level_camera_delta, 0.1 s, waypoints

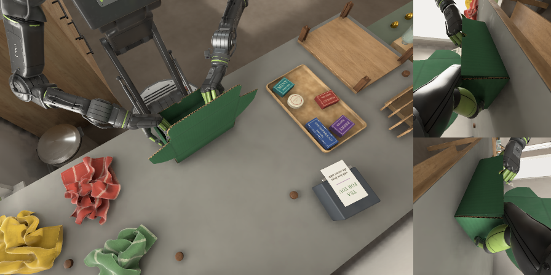R -188 711 296, 43 72 -55, 85 -13 50, 11, tips 15 33 124, 21 59 125, 4 60 125, -13 60 122, -28 62 109. L 1 710 428, 35 71 -60, 77 14 62, 6, tips 4 -37 121, 19 -56 123, 4 -59 123, -12 -61 121, -29 -64 110. Base. Camera 741, -6 92 39, 100 6 0

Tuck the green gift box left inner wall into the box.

R500498500499498498510t503498498i500512500m500512500r500511500l500509500 L500500500500500498505t503501501i501498501m500499501r500501500l501500500 B499500500
